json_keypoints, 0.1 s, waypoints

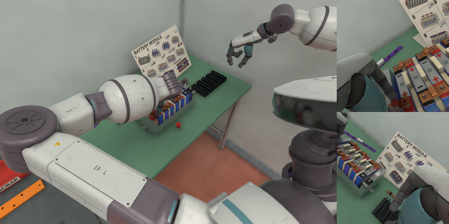R 637 -339 300, -1 0 -100, 86 51 0, 10, tips 22 36 153, 23 80 155, 9 54 93. L 685 89 154, -2 -1 -100, -93 -36 2, 4, tips 22 -41 153, 24 -76 155, 9 -55 79. Base. Camera 101 331 850, 58 -32 -75, -50 -87 -2
{"right": {"points": [637.6, -338.9, 419.6, 623.7, -346.5, 299.7, 650.0, -331.1, 299.5], "thumb": [21.6, 36.2, 152.8], "index": [23.3, 80.1, 154.9], "middle": [8.8, 54.1, 92.9]}, "left": {"points": [687.5, 90.0, 274.0, 673.8, 84.5, 154.3, 696.5, 93.2, 153.8], "thumb": [22.0, -40.7, 153.2], "index": [23.6, -75.6, 155.1], "middle": [8.5, -55.4, 78.7]}, "base": [0.0, 0.0, 0.000]}

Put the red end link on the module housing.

{"right": {"points": [637.8, -339.5, 419.4, 623.9, -347.2, 299.5, 650.1, -331.6, 299.3], "thumb": [21.5, 36.2, 152.8], "index": [23.1, 79.5, 154.8], "middle": [8.8, 53.3, 91.6]}, "left": {"points": [687.7, 90.2, 260.3, 676.5, 85.2, 140.5, 695.1, 92.5, 140.1], "thumb": [23.8, -55.0, 149.1], "index": [25.6, -61.2, 150.2], "middle": [8.5, -54.4, 79.0]}, "base": [-0.3, 0.5, 0.001]}
